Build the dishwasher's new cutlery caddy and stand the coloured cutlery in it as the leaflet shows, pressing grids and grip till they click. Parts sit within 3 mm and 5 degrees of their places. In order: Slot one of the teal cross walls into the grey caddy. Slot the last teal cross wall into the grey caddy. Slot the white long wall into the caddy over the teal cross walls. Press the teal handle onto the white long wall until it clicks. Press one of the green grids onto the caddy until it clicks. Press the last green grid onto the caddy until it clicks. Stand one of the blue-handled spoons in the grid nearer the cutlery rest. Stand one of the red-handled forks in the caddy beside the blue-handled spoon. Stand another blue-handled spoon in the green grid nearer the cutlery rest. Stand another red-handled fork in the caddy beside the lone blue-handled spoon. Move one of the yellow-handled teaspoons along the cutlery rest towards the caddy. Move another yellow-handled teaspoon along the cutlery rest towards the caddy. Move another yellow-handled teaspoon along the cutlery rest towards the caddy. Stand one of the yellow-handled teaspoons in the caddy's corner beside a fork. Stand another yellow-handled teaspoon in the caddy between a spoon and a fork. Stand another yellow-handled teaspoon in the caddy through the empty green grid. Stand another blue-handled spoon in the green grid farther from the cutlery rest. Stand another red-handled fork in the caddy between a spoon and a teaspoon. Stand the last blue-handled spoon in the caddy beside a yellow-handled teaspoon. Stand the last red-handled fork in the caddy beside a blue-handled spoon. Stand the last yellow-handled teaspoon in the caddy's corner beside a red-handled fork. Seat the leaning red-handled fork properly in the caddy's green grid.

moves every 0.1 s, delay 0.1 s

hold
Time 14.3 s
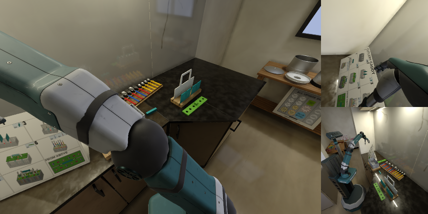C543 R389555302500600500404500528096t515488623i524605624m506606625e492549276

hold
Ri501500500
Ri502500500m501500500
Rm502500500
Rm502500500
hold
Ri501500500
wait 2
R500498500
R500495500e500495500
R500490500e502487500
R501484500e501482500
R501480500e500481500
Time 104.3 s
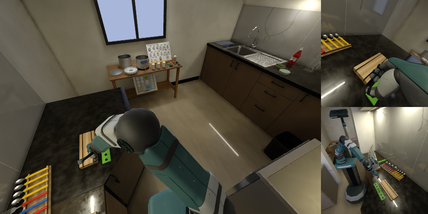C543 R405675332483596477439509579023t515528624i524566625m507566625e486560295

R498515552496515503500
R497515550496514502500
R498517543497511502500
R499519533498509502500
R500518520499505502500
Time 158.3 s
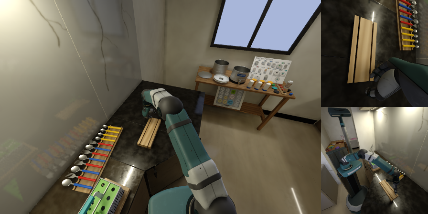C544 R485681418545577545428562467028t515525624i524568626m506568625e508583333

B502500581
B502500583
R499500500 B501500583
B501500583
B501500581
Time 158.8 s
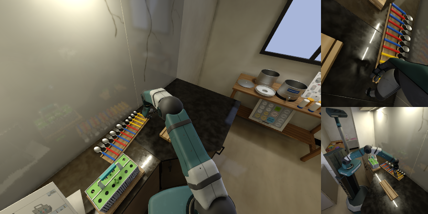C543 R484681418545577545428562467028t515525624i524568626m506568625e510583334

B502500578
R501500500 B502500576
B501500574
B501500570
B501500565
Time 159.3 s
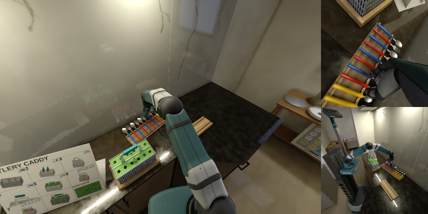C543 R485681418545577545428562467028t515525624i524568626m506568625e508583333

B501500561
B501500556
B501500550
R501500500 B501500543
B501500536
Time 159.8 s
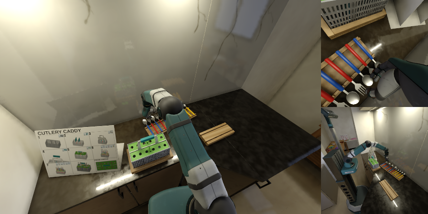C543 R485681418545577545428562467028t515525624i524568626m506568625e509582333

B500500530
R501500500 B500500524
B500500516
R501500501 B500500508
R501500501
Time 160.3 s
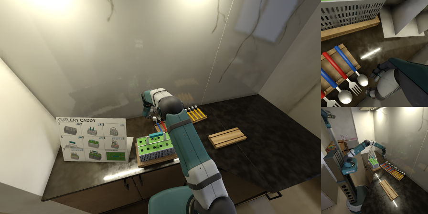C543 R485681418545577545428562467028t515525624i524568626m506568625e510582334

hold
hold
R503508503
R506516506500501500500
R505518505
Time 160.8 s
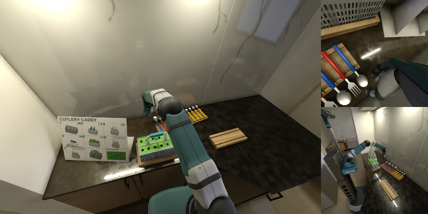C543 R486684419546577545428562468028t515525624i524568626m506568625e511585335

R502514502500500500500
R501508500
hold
hold
R500500500
R499500500
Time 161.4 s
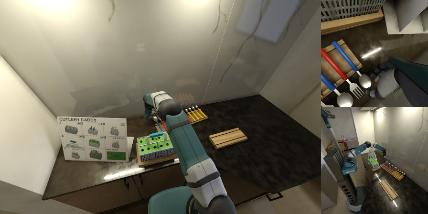C543 R487688420546577545428562468028t515525624i524568626m506568625e511588336

hold
hold
hold
R499508499
R499516499
R500518500
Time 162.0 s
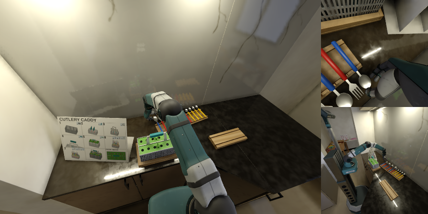C543 R486691420546577545428562468028t515525624i524568626m506568625e510590337

R501515501
R503511501
R504506501500501500500
R506503502
R507501503500501500500t500505500i500494500m500495500
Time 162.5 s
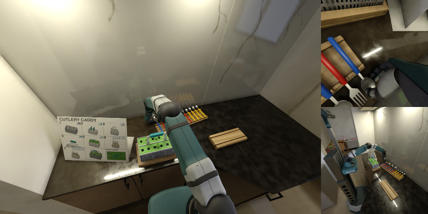C543 R488697420546577544428562468028t515525624i524568626m506568625e511594338

R506500503500501500500
R504500502500501500500t500505500i500493500m500495500
Rt500504500m500496500
R501500500t500501500m500499500
R501500500t500505499i499497499m500497499
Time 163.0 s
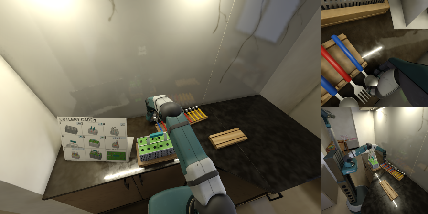C543 R490697421547577544428562469015t515531624i524561626m506562625e511594339

Rt500501499i500499499m500499499
R501501501t500505499i499498499m500497499
Rt500499500i500499500m500500501
R501501500t500504500i500497500m500499500
Rt500502501i500497501m500496501
